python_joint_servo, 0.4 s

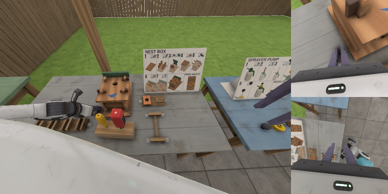R joints 131 59 -108 116 -63 98 127, 369 -264 327, 0 0 -100, -95 -32 0, 40. L joints 91 97 -135 126 -158 35 68, 374 417 21, 56 2 -83, 3 -100 0, 11. Torso joints 382. Base. Head 17 52. Camera 142 22 564, 59 18 -78, 29 -96 0
right.servo_j([2.291, 1.034, -1.879, 2.022, -1.107, 1.703, 2.212])
right.gripper.move(0.040)
left.servo_j([1.595, 1.689, -2.359, 2.198, -2.762, 0.612, 1.191])
left.gripper.move(0.011)
torso.move(0.382)
base.move(0.000, 0.000, 0.000)
head.move(0.299, 0.902)

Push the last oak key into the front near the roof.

left.servo_j([1.601, 1.727, -2.298, 2.248, -2.697, 0.677, 1.150])
left.gripper.move(0.000)
head.move(0.298, 0.902)
